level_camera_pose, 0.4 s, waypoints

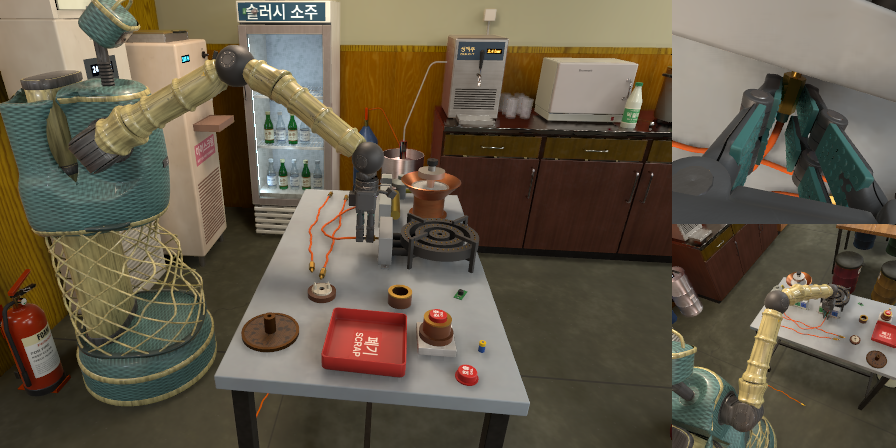R 86 590 1183, 0 100 0, -11 0 -99, 15. Camera 1448, 0 43 90, 100 0 0
R521648546500600500489500401015

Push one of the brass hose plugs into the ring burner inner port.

R522648545500600500488500401000
